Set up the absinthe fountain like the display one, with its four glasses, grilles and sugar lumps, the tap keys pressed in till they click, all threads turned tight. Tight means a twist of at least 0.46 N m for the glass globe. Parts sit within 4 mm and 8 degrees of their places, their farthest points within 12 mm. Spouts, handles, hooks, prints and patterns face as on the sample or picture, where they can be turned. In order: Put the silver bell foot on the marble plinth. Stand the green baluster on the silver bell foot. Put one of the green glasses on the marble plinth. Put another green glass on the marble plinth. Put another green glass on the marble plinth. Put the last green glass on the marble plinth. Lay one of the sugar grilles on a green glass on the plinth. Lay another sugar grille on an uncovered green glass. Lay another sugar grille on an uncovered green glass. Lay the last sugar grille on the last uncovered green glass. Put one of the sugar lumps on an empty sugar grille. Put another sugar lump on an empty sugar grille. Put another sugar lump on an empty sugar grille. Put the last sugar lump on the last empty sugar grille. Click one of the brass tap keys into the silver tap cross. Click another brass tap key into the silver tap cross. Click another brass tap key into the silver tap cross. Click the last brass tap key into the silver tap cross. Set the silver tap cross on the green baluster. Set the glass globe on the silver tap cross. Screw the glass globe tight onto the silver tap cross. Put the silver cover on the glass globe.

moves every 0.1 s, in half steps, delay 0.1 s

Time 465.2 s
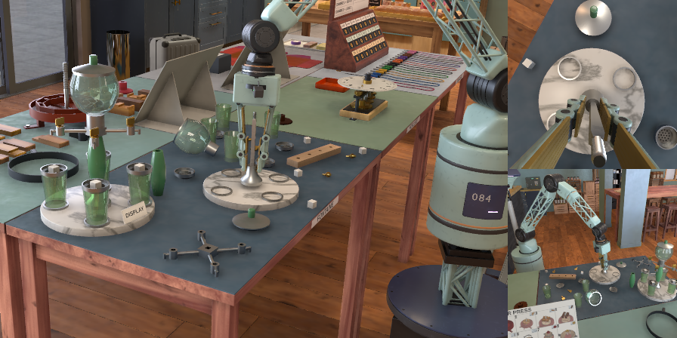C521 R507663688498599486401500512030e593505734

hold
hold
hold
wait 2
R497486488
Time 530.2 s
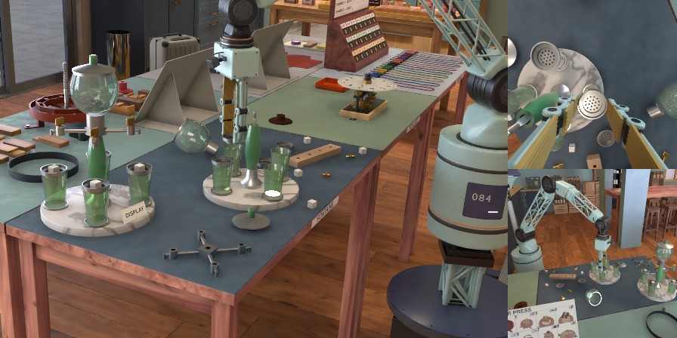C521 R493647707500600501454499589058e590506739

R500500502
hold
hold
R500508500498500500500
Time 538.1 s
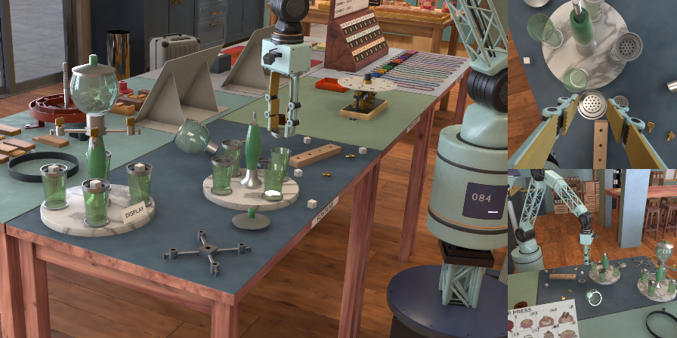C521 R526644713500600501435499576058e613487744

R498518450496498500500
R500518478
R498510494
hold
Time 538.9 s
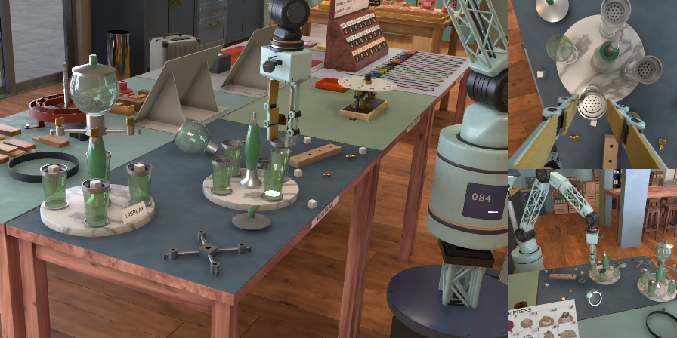C521 R526647702501600500433501575058e611490738

R502520500
R500518500
R500516500
R500512500
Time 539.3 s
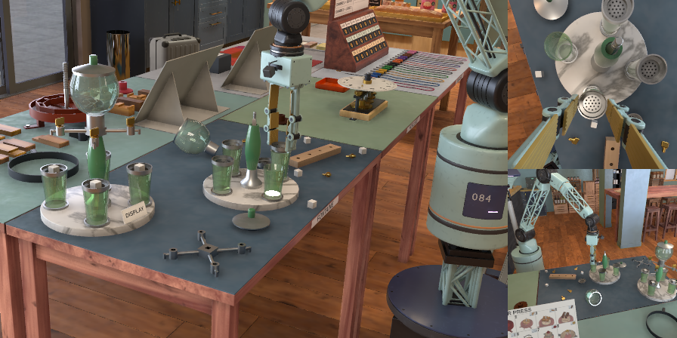C521 R526651701501600500433501575058e609491738

R500504500
R500502500
hold
hold
R500502500500500500513
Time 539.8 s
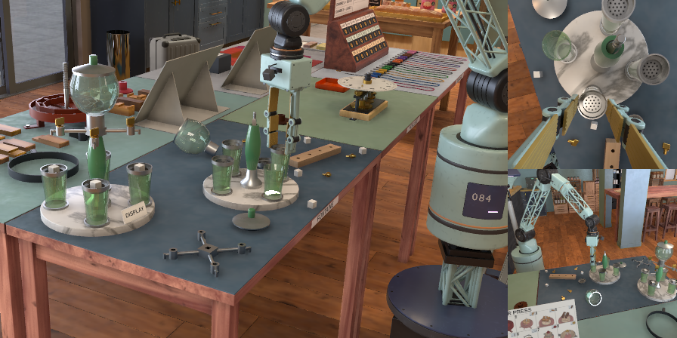C521 R526652702500600500433500575058e609492737

hold
hold
hold
hold
hold
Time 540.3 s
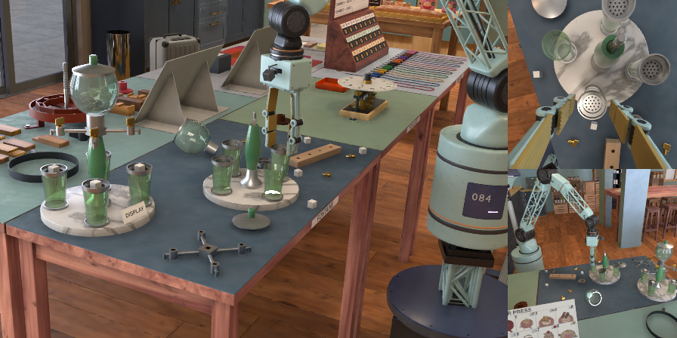C521 R526653702501600500433500575072e609492737

hold
hold
R494484506
R485468517
R470468546
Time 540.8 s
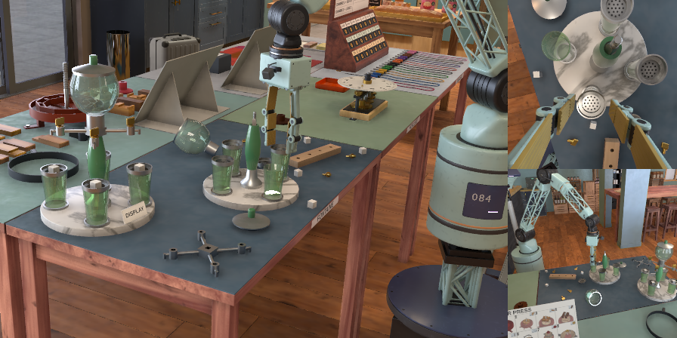C521 R525649703500600500433500575072e609491739

R458480573500500500509
R457492593
R468500600500500500517
R482518601
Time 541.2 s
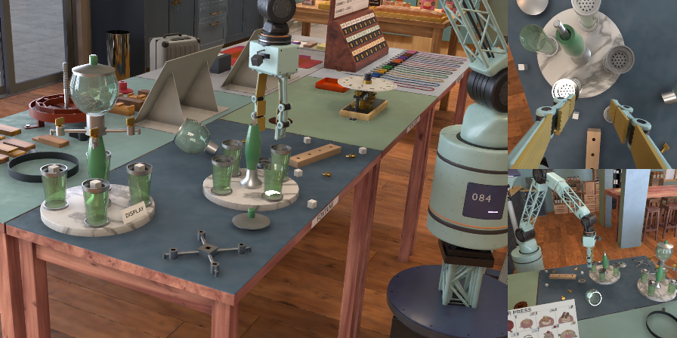C521 R518646718501600499433501575076e607490745

R495536596502500502509
R502560576
R508578555
R506578531
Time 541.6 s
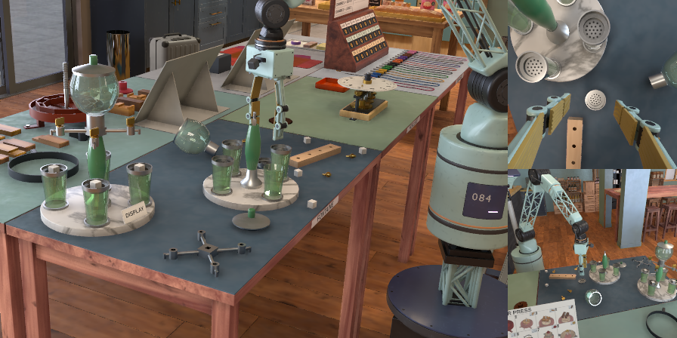C521 R517658737501600498433502574091e601493756

R505562514
R502538502
R502518500
hold
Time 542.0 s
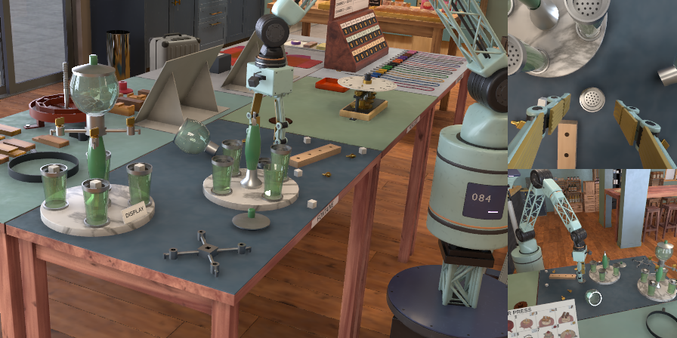C521 R517667739500600499433501574091e597496755

hold
hold
R500512498
R500526498
R500536498502500500500
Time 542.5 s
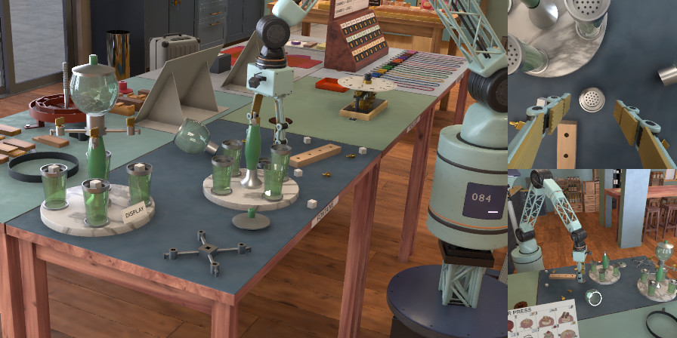C521 R517668739500600500433500574091e596497755

R500534498
R500528498
R500522502
R500512502
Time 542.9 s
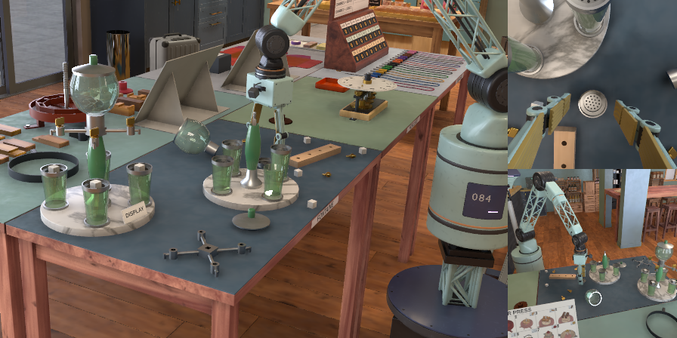C521 R517675739500600501433500574091e591501753

hold
hold
R500498500500500500466
hold
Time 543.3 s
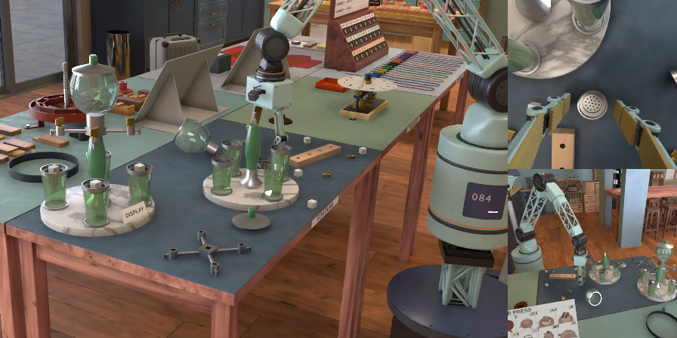C521 R517676739500600501433499574091e591501753

hold
hold
hold
hold
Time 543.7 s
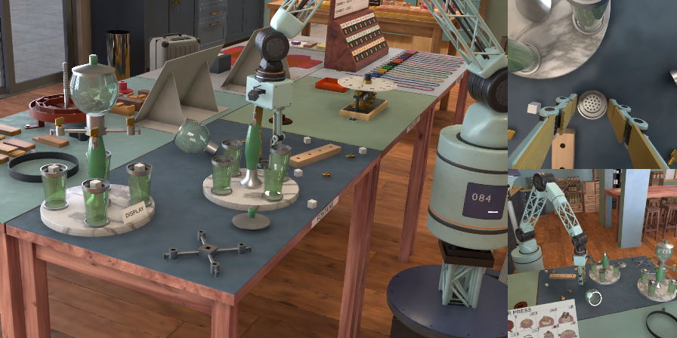C521 R517676739500600501433500574059e591501753

hold
hold
R502478498
R506454496
R525430484
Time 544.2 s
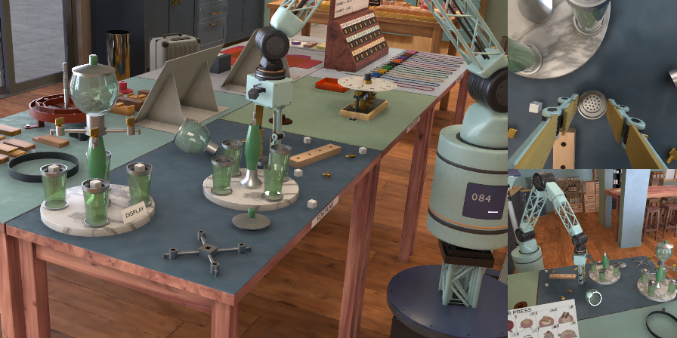C521 R517673738500600501433500574059e592500754

R544422471
R562422457500498500500
R568430447
R569442435500494498500
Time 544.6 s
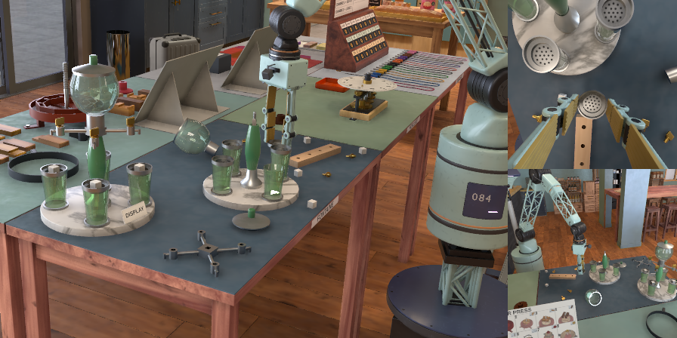C521 R527658732498600500433499574059e606490753

R566446427500492496500
R557454416500490496500
R547460407498488496500
R530468398498488496500
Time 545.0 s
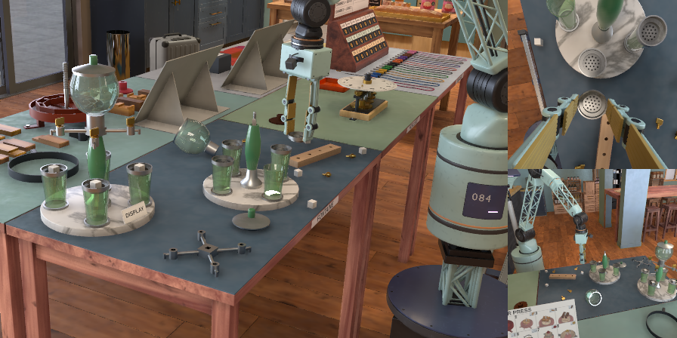C521 R540647716498600501429498570059e621482747

R512474393498490496500
R491484389498490498500
R472494392498490498500
R456504396498490498500
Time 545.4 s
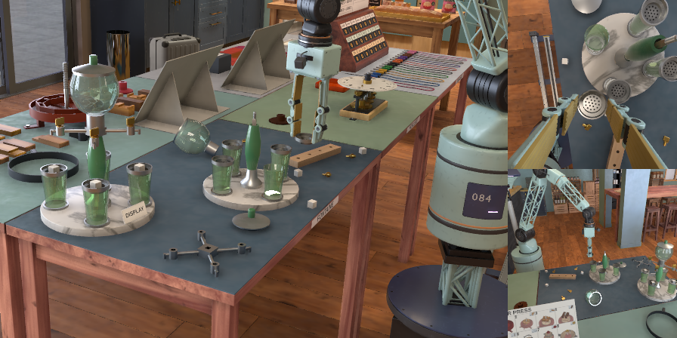C521 R541641691499600502423498564059e623484734

R441510403496488498500
R430516414496490500500
R426522424496492502500
R436524443
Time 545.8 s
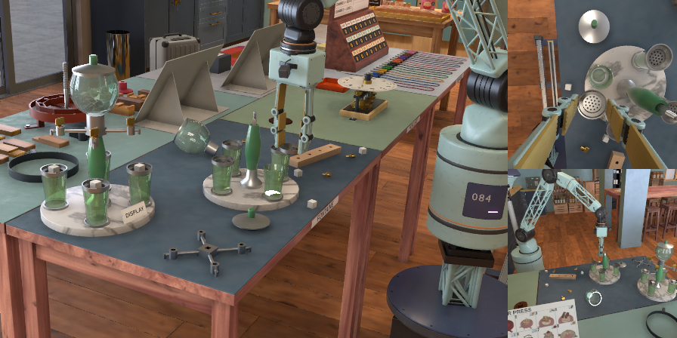C521 R528644673501600503418499558059e611495722

R453522462496498502500
R471516482
R487510493
R496504500
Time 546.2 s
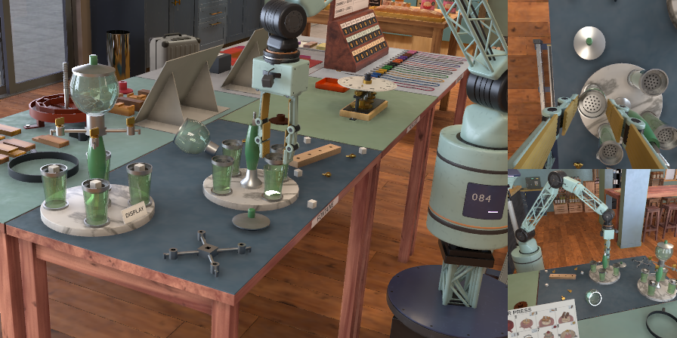C521 R521647667501600502418500557059e606500719

hold
hold
R498510502498500502500
R498518502
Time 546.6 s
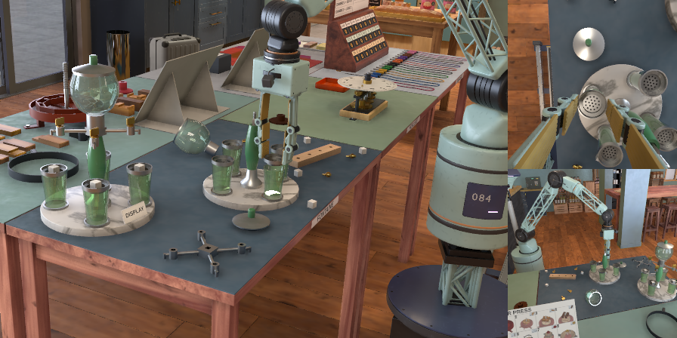C521 R521647667500600501418499557059e606500719

R500520502498500502500
R500514500
R500512500
R500512500
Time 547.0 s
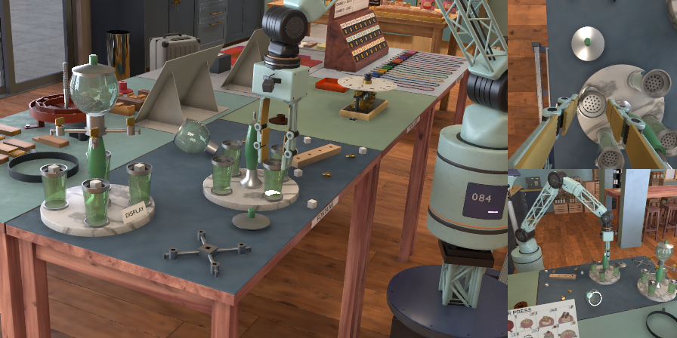C521 R521652668499600500418499557059e605501719

hold
R500502500
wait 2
R500502500502500500513
hold
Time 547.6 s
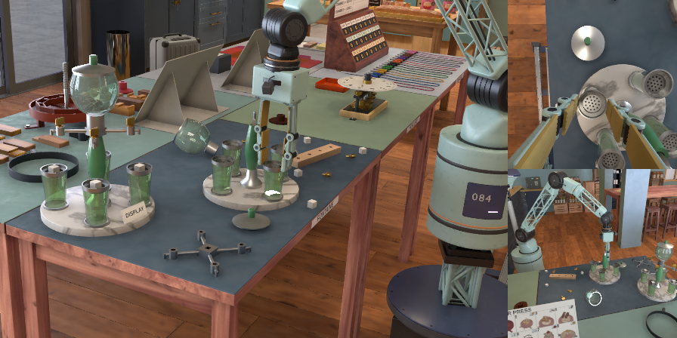C521 R521652668499600500418499557059e605501719

hold
hold
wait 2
R508484503
R522470506500500500492
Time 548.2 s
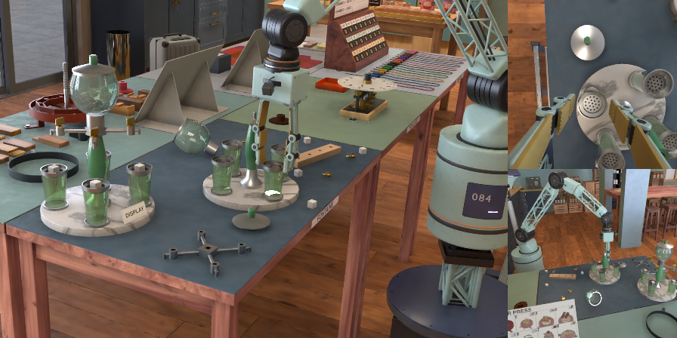C521 R521652668499600501418499557072e605501719

R556468508
R584482506498502500483
R599498496500504498500
R593518485500504498488
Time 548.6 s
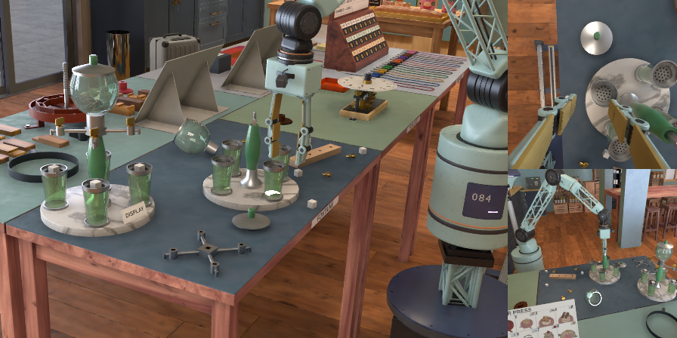C521 R531648669498600500418499558062e613494721

R570558479500504496500
R541580483500504496500
R517586489500504496500
R508566495
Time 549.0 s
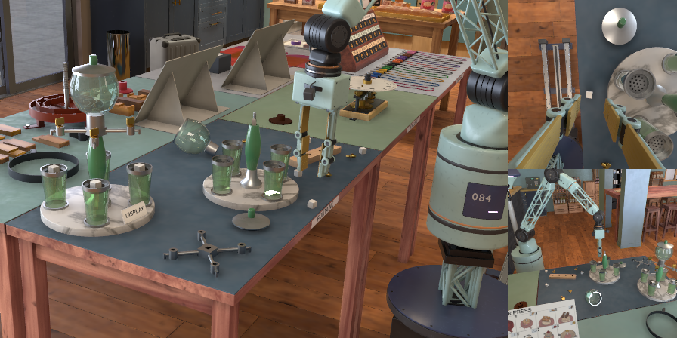C521 R546657666498600500420499560050e618493717

R502538498
R500520498
R500506500
hold
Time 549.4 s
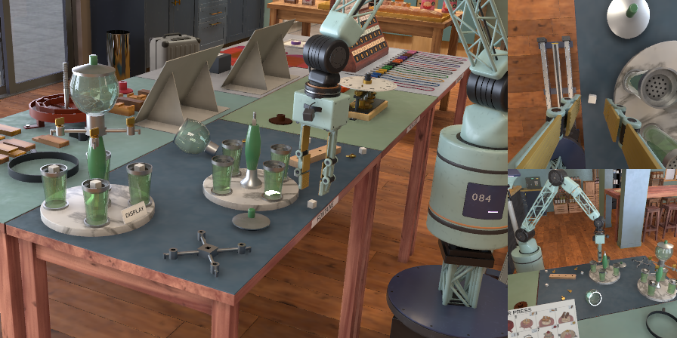C521 R547667665499600500421500561050e613497714

hold
hold
R500518498
R498536498500502500500
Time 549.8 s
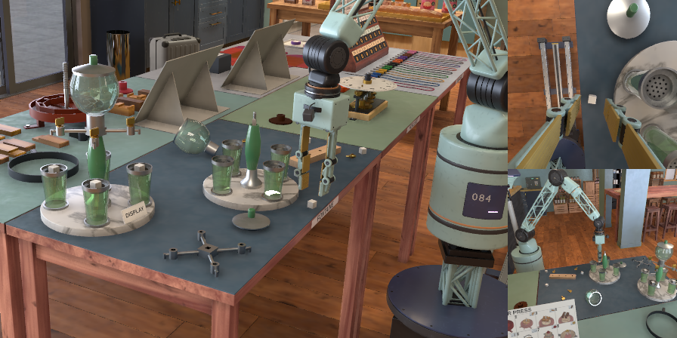C521 R547667665499600500421500561050e613498713

R498542498
R500532500
R502518500500500500500
hold
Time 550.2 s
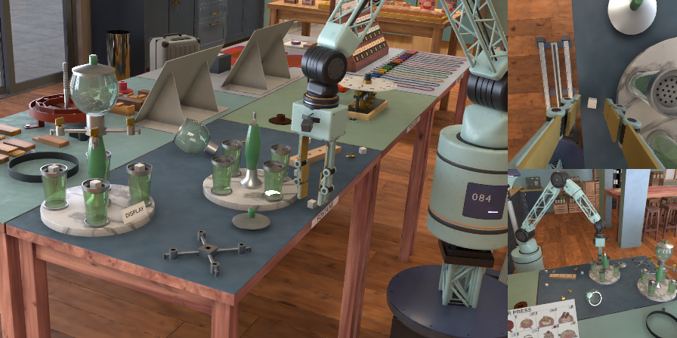C521 R547674665500600500421500562050e610501711

hold
R500500500
R500502500500500500466
R500500500
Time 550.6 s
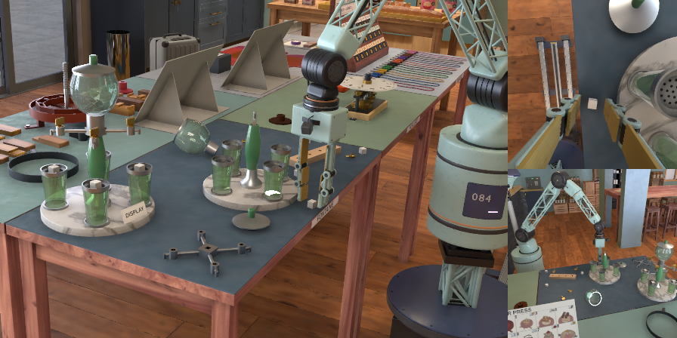C521 R547675665500600500421500562050e609502711

hold
hold
hold
hold
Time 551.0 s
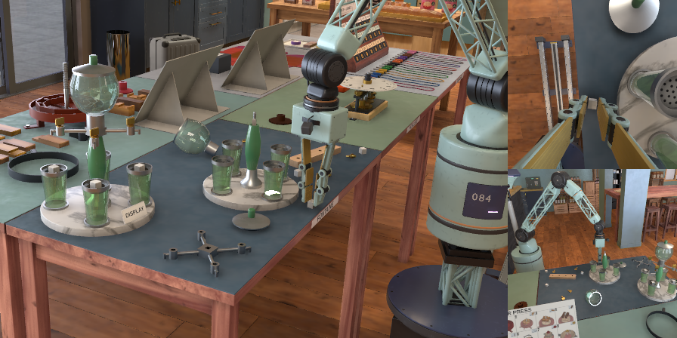C521 R547675665500600500421500562017e609502711

hold
hold
R500480500
R498458500500498500500
R494428498500488500500
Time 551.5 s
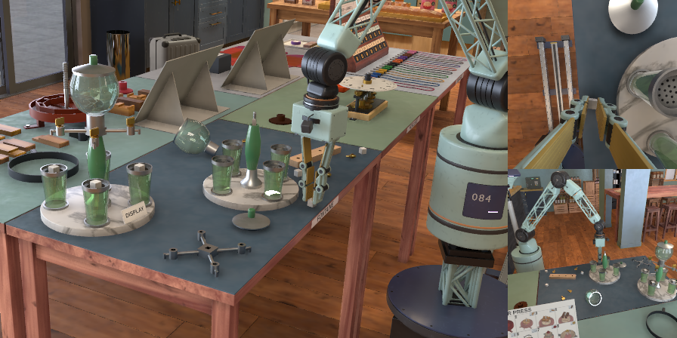C521 R547673665500600500421500562017e610501711

R486414497500476500500
R474404496500468500500
R462410497500466498500
R444420500500466498500
